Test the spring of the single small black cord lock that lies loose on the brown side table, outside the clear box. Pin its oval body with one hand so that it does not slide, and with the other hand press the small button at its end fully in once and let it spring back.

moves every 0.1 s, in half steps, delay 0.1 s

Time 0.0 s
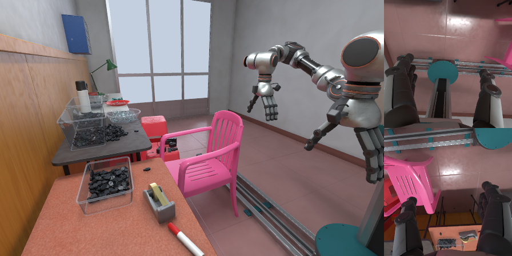C519 R578559458500600500540500409126t500425645i523574647m500574647r477574647e633489519 L587557346500600500460500591126t500576645i523426647m500426647r477426647e632510277

hold
B500498500
B500493502
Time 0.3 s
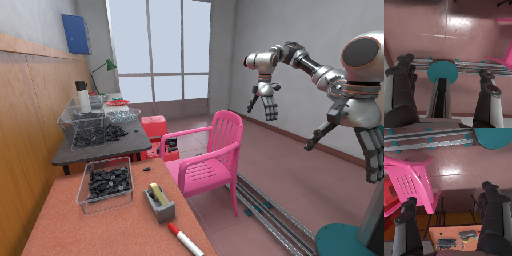C519 R578559458500600500540500409126t500425645i523574647m500574647r477574647e633489520 L587557346500600500460500591126t500576645i523426647m500426647r477426647e631510277

B500485503
B500477505
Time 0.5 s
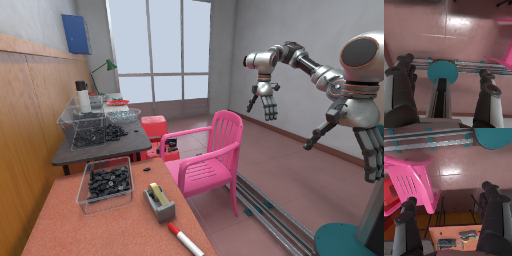C519 R577558460500600500541500409126t500425645i523574647m500574647r477574647e631489522 L586557348500600500459500591126t500576645i523426647m500426647r477426647e631510279

B500470506
B500464507
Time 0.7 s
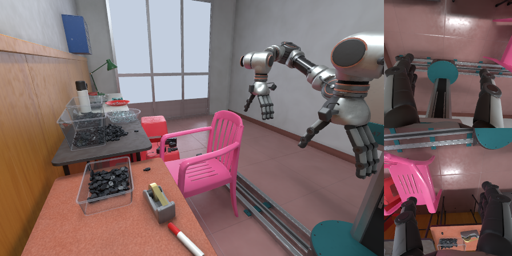C519 R574559465500600500542500409126t500425645i523574647m500574647r477574647e627489527 L584557353500600500458500591126t500576645i523426647m500426647r477426647e629510284

B499457509
B499452510
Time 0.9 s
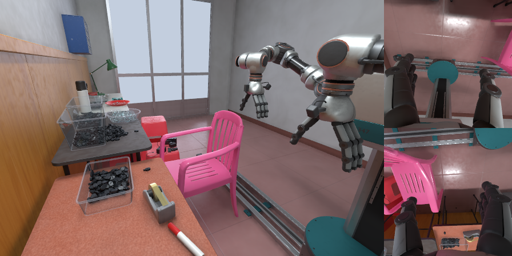C519 R569559471500600500543500410126t500425645i523574647m500574647r477574647e622489535 L581557360500600500457500590126t500576645i523426647m500426647r477426647e627510292

B499447511
B498442512
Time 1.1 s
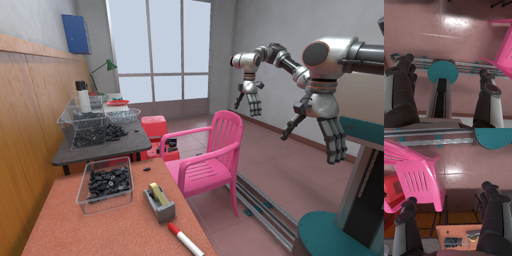C519 R563559480500600500544500410126t500425645i523574647m500574647r477574647e615489544 L577557369500600500456500590126t500576645i523426647m500426647r477426647e624510302

B497438513
B496435513
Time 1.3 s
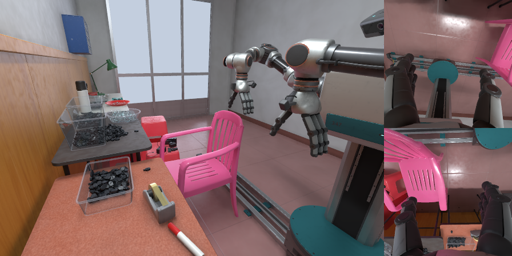C519 R556559490500600500546500411126t500425645i523574647m500574647r477574647e607489555 L572557379500600500454500589126t500576645i523426647m500426647r477426647e621510313

B496433514
B496432514
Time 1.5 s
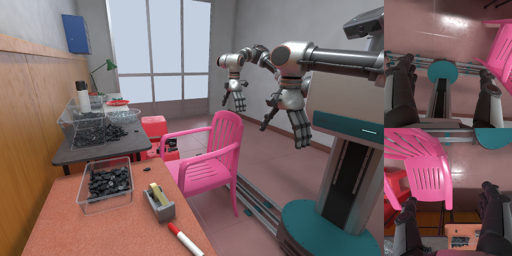C519 R549559501500600500548500412126t500425645i523574647m500574647r477574647e598489567 L567557391500600500452500588126t500576645i523426647m500426647r477426647e617510325

B494431514
B493431514
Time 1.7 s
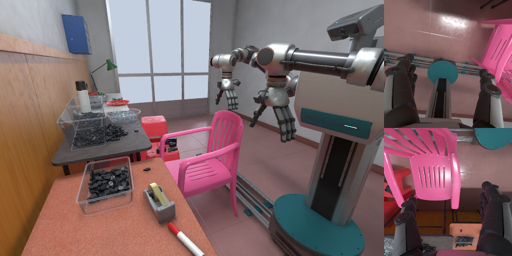C519 R541559512500600500550500413126t500425645i523574647m500574647r477574647e589489580 L562557402500600500450500587126t500576645i523426647m500426647r477426647e613510338

B493431515
B492433514
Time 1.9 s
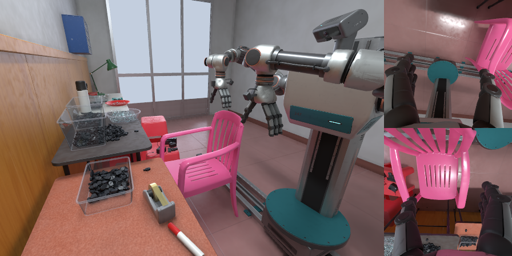C519 R534559524500600500552500415126t500425645i523574647m500574647r477574647e580489592 L557557414500600500448500585126t500576645i523426647m500426647r477426647e610510351

B492436514
B492439513
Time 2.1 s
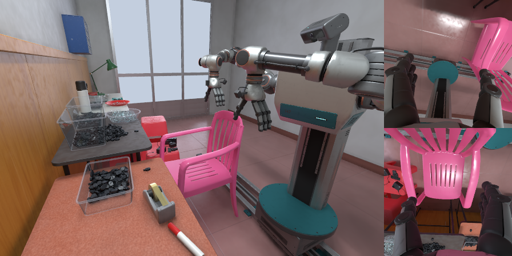C519 R526559534500600500554500416126t500425645i523574647m500574647r477574647e571489603 L552557425500600500446500584126t500576645i523426647m500426647r477426647e606510363

B491443512
B491447511
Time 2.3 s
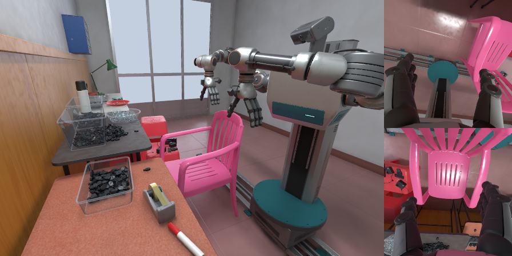C519 R520559544500600500555500417126t500425645i523574647m500574647r477574647e564489614 L548557435500600500445500583126t500576645i523426647m500426647r477426647e603510374

B492452510
B493458509
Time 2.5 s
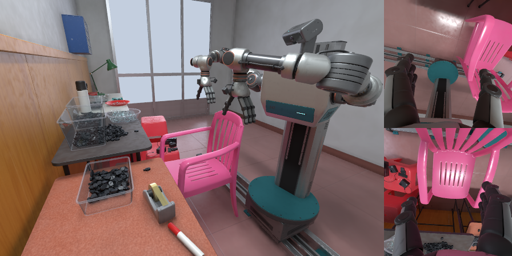C519 R515559552500600500557500418126t500425645i523574647m500574647r477574647e557489622 L544557444500600500443500582126t500576645i523426647m500426647r477426647e601510384

B493464508
B494470506
